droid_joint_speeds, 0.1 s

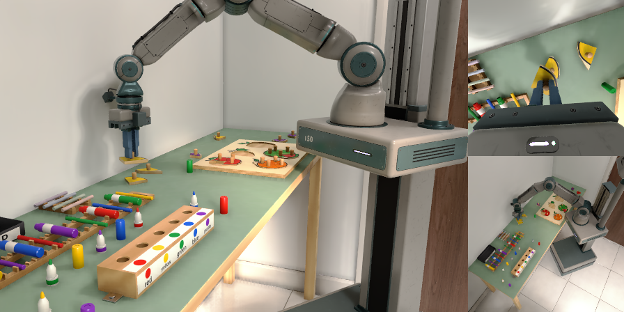R joints 39 56 22 78 -23 50 51, 615 -271 89, 1 0 -100, -89 -46 -1, 11. Torso joints 535. Base. Camera 982 878 369, -50 -83 -24, -86 51 1

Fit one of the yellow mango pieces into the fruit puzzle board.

[0.37, -0.41, -0.11, 0.84, 0.07, -0.46, 0.32, 1.00, -0.004, 0.000, 0.000, 0.00]
